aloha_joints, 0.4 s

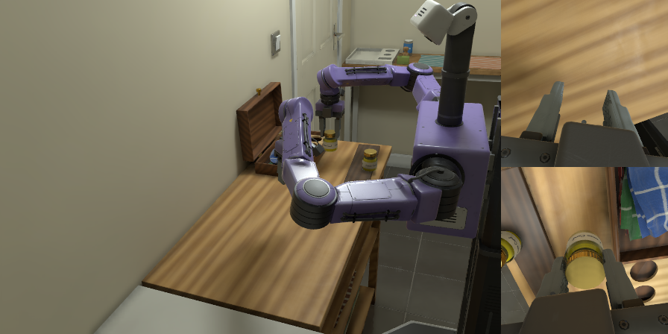R joints 121 78 69 116 -39 -119 -10, 432 -344 934, -1 1 -100, 100 -5 -1, 43. L joints 94 37 104 109 -47 -119 76, 464 72 972, 13 -10 -99, -61 -80 0, 49. Torso joints 648. Base. Camera 103 1284 1642, 33 -83 -45, -94 -34 -7
[1.649, 0.637, 1.811, 1.902, -0.812, -2.078, 1.326, 0.52, 2.119, 1.354, 1.209, 2.017, -0.683, -2.072, -0.169, 0.46, 0.648, 0.000, 0.000, 0.000]

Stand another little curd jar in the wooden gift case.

[1.649, 0.638, 1.811, 1.902, -0.811, -2.078, 1.326, 0.52, 2.069, 1.287, 1.209, 1.759, -0.727, -2.044, -0.382, 0.36, 0.648, 0.000, 0.000, 0.000]
